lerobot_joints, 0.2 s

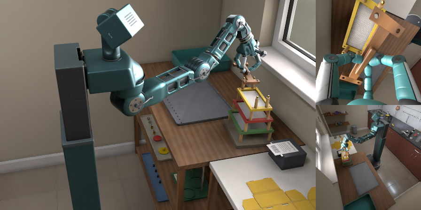R joints -22 88 47 -21 -101 -158, 655 192 327, -2 -1 -100, -98 19 2, 11, tips 0 -21 137, 9 5 135, -9 5 134. Torso joints 499. Base. Camera -109 -1156 1056, 22 83 -52, 97 -25 0
{"j1.pos": -22.1, "j2.pos": 88.1, "j3.pos": 47.3, "j4.pos": -20.9, "j5.pos": -100.9, "j6.pos": -157.6, "grip.pos": 8, "thumb_x.pos": 0.0, "thumb_y.pos": -21.2, "thumb_z.pos": 136.6, "index_x.pos": 8.9, "index_y.pos": 5.1, "index_z.pos": 134.5, "middle_x.pos": -9.1, "middle_y.pos": 5.3, "middle_z.pos": 133.8, "t1.pos": 499.2, "forward.pos": 0.0, "left.pos": 0.0, "turn_left.pos": 0.0}

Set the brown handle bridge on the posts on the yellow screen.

{"j1.pos": -18.0, "j2.pos": 87.6, "j3.pos": 44.3, "j4.pos": -16.9, "j5.pos": -96.1, "j6.pos": -161.0, "grip.pos": 0, "thumb_x.pos": 0.0, "thumb_y.pos": -6.1, "thumb_z.pos": 127.1, "index_x.pos": 0.9, "index_y.pos": -1.9, "index_z.pos": 127.5, "middle_x.pos": -1.1, "middle_y.pos": -1.7, "middle_z.pos": 125.8, "t1.pos": 499.2, "forward.pos": 0.0, "left.pos": 0.0, "turn_left.pos": 0.0}
